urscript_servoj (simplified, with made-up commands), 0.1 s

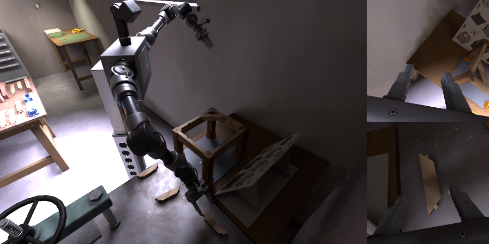R joints 64 66 -123 84 -12 -42 -33, 468 -649 901, 45 -48 -75, -73 -68 0, 69. L joints 131 52 -104 121 -63 0 -42, 561 255 1406, 62 -29 -73, -42 -91 0, 45. Torso joints 935. Base. Camera 395 -1083 1801, -3 78 -63, 100 1 -4
right: servoj([1.1233, 1.1436, -2.1434, 1.4656, -0.2065, -0.7296, -0.5792])
right: rq_move(96)
left: servoj([2.2821, 0.9043, -1.8085, 2.1064, -1.0992, -0.0018, -0.7268])
left: rq_move(150)
set_torso([0.935])
set_base([0.000, 0.000, 0.0000])

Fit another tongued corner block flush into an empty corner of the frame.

right: servoj([1.0572, 1.0923, -2.1459, 1.3819, -0.1561, -0.7017, -0.5567])
left: servoj([2.2823, 0.9055, -1.8085, 2.1073, -1.0993, -0.0019, -0.7268])
